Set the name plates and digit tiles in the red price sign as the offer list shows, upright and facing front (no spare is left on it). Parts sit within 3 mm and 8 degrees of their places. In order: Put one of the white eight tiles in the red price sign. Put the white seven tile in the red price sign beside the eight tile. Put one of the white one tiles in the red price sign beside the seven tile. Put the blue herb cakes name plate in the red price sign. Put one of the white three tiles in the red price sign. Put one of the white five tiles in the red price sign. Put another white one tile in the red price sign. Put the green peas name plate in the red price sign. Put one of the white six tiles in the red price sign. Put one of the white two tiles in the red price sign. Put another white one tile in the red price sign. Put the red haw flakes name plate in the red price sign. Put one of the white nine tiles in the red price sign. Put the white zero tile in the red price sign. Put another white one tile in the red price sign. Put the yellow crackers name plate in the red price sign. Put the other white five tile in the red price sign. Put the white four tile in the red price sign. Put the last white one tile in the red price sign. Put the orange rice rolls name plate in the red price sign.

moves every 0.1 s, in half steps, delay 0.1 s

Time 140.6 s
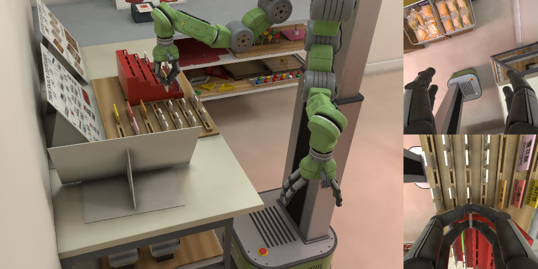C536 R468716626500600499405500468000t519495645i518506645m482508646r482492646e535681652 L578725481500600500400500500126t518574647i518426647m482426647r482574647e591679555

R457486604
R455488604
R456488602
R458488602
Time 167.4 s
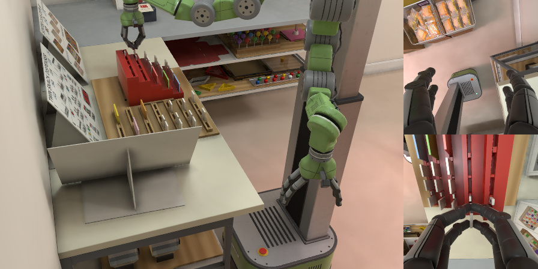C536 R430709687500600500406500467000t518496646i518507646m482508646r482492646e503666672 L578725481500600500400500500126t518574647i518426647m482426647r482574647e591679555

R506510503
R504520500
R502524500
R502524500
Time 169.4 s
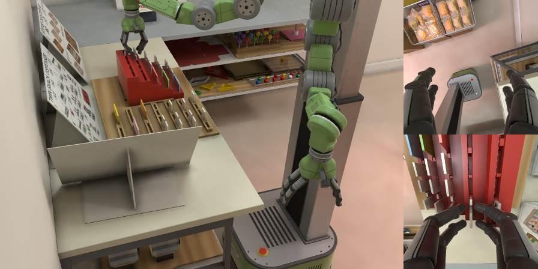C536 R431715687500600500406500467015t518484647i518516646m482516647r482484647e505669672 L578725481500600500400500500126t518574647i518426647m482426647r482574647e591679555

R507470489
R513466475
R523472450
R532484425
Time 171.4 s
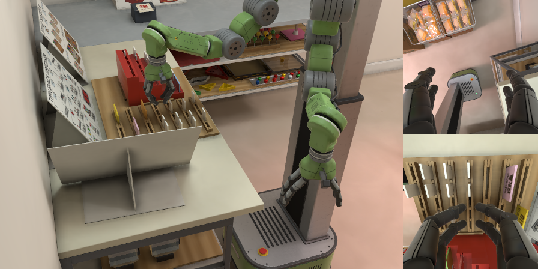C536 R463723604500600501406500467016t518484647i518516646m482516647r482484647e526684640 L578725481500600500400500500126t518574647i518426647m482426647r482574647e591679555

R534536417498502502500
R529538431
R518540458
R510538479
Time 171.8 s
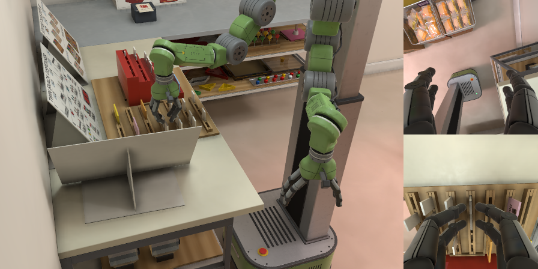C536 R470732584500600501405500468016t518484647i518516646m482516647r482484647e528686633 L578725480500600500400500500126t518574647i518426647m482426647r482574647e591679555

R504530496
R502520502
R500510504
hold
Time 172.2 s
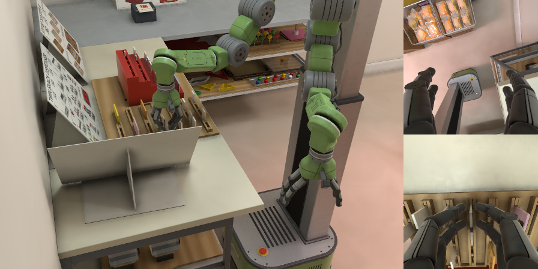C536 R471737583500600500405500468016t518484647i518516646m482516647r482484647e529687633 L578725481500600500400500500126t518574647i518426647m482426647r482574647e591679555

hold
hold
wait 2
R499498506
hold
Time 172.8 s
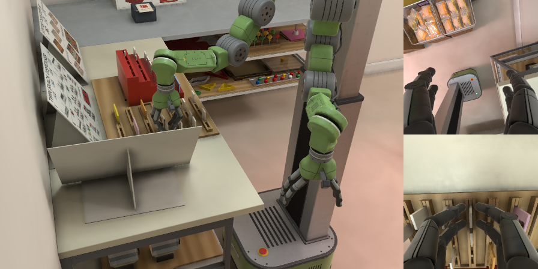C536 R471738583500600500405500468016t518484647i518516646m482516647r482484647e529687633 L578725481500600500400500500126t518574647i518426647m482426647r482574647e591679555

hold
R502500502
hold
Rt500503500i500498500m500496500r500504500
Rt500505500i500495500m500494500r500506500
Rt500505500
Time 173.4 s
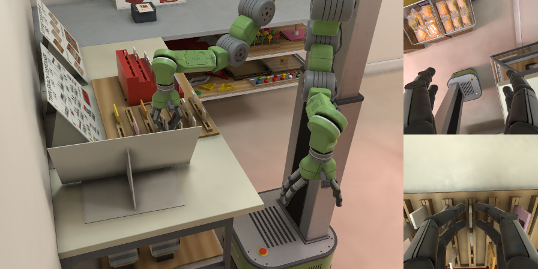C536 R470738583500600500405500468015t518485647i518516646m482516647r482484647e529687633 L578725481500600500400500500126t518574647i518426647m482426647r482574647e591679555

Rt500505500i500495500m500494500r500506500
Rt500505500i500495500m500494500r500506500
Rt500505500i500495500m500494500r500506500
R502498502t500505500i500495500m500499499r500501499
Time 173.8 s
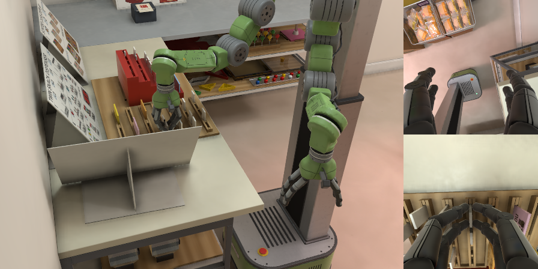C536 R470738583500600500405500468004t518490647i518511646m482510647r482490647e529687633 L578725481500600500400500500126t518574647i518426647m482426647r482574647e591679555

R502490502t500501499i500499499m500496498r500504498
R502480502t500504497i500494497m500489495r500510495
R502464502t500508496i500488494m500483493r500516493
R500450502t500507497i500489495m500485494r500515494
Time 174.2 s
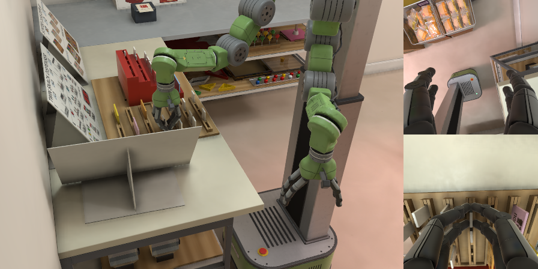C536 R470736583500600500405500468000t518494646i518508646m482509647r482491647e528687633 L578725481500600500400500500126t518574647i518426647m482426647r482574647e591679555

R500440504t500507497m500485493r500515493
R499438508t500507496i500489494m500484492r500517492
R494444523t500509495i500487493m500482491r500518491
R484450541i500486493r500519491
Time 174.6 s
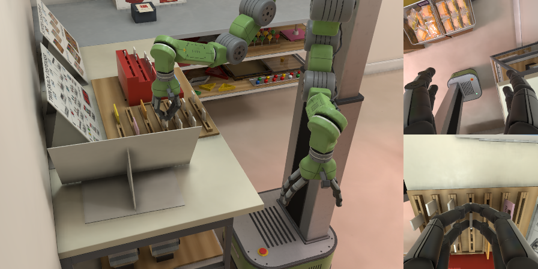C536 R470725584499600500405499468000t518495646i518506645m482508647r482492647e527685632 L578725481500600500400500500126t518574647i518426647m482426647r482574647e591679555

R475460568
R467468589
R464474601
R462474603
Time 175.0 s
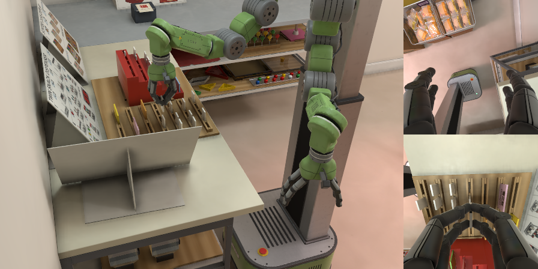C536 R465717596499600499405499468000t519495646i518506645m482508647r482492647e526682637 L578725480500600500400500500126t518574647i518426647m482426647r482574647e591679555

R462476603
R462474603
R462476603
R460476602
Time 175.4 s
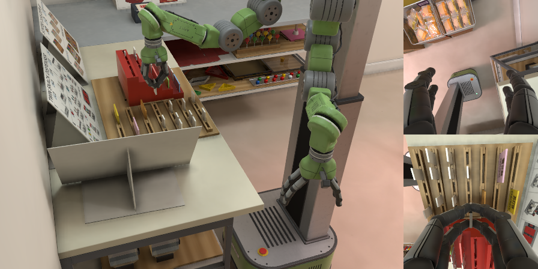C536 R457711617500600499405499468000t519495646i518506645m482508647r482492647e524677645 L578725481500600500400500500126t518574647i518426647m482426647r482574647e591679555

R459480604
R461482605
R461486605
R459486604
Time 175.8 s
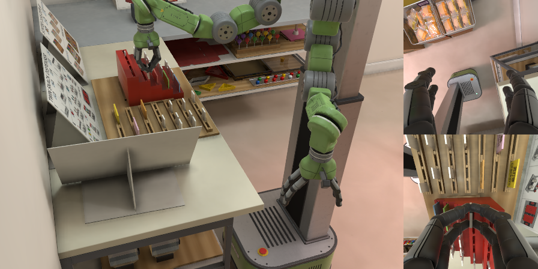C536 R449707638500600499405500468000t519495646i518506645m482508647r482492647e520673652 L578725481500600500400500500126t518574647i518426647m482426647r482574647e591679555

R461488605
R462488603
R464492599
R469498589
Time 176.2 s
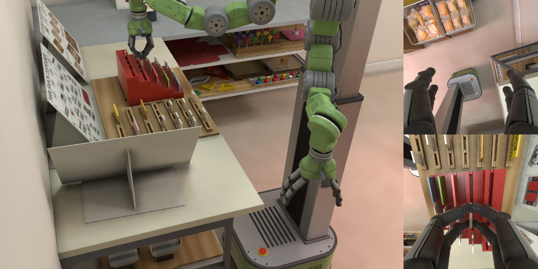C536 R441705659500600499405500468000t519495646i518506645m482508647r482492647e513669660 L578725481500600500400500500126t518574647i518426647m482426647r482574647e591679555

R477508564
R486518541
R494520518
R501516506
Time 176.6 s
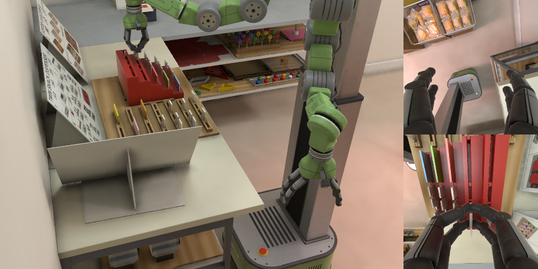C536 R435706673500600499405500468000t519495646i518506645m482508647r482492647e508669666 L578725481500600500400500500126t518574647i518426647m482426647r482574647e591679555

Re512462497
hold
R502498498
Re508454499
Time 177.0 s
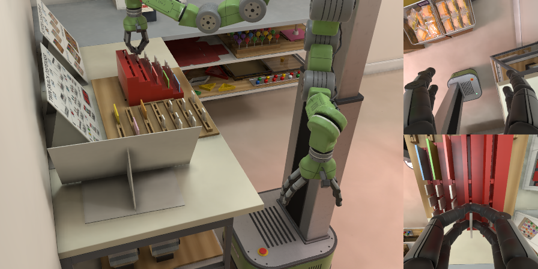C536 R435709674500600500405500468000t519495646i518506645m482508647r482492647e508670666 L578725481500600500400500500126t518574647i518426647m482426647r482574647e591679555

Re508454499
Re508454499
hold
R504498498
Re510454499
Re508454499
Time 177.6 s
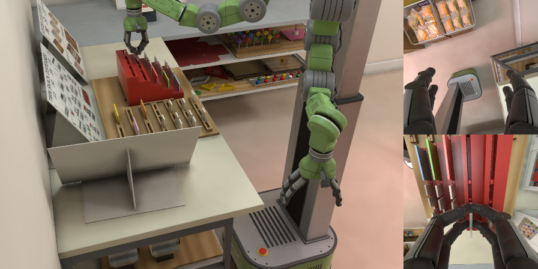C536 R435709674500600500405500468000t519495646i518506645m482508647r482492647e508670666 L578725481500600500400500500126t518574647i518426647m482426647r482574647e591679555

hold
hold
R500506502500496500500
R500512502500492500500
R502520502
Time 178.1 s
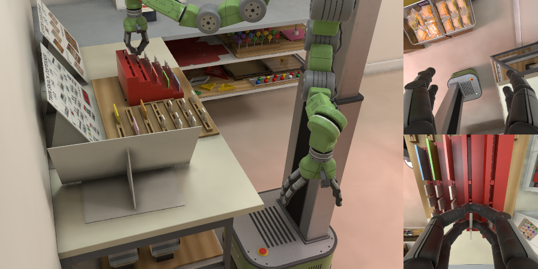C536 R435710674500600500406500466000t519495646i518506645m482508647r482492647e508671666 L578725481500600500400500500126t518574647i518426647m482426647r482574647e591679555

R502526502
R502524502
R502516500
R502506500
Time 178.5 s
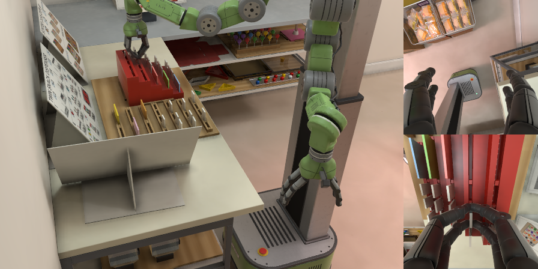C536 R435715674500600500406500465000t519495646i518506645m482508647r482492647e509673666 L578725481500600500400500500126t518574647i518426647m482426647r482574647e591679555

R502502500
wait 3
Rt500505497i500492496m500488494r500512494
Rt500496500i500502500m500499498r500501498
Rt500490501i500509501m500507499r500493499
